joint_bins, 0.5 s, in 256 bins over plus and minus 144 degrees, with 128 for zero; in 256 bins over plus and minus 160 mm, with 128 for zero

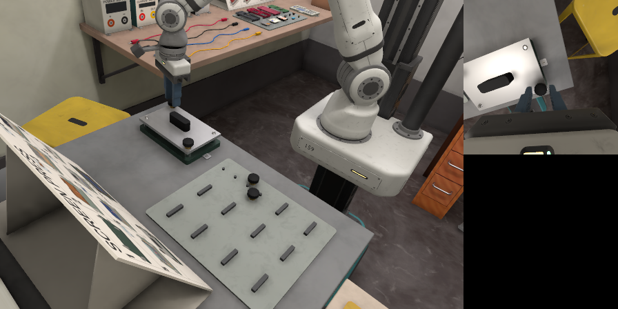R joints 48 26 107 0 47 149, 402 -374 68, 0 0 -100, -28 -96 0, 35. Torso joints 401. Camera 943 222 544, -63 -44 -63, -64 76 11

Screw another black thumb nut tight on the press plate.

127 126 129 128 130 120 81 128
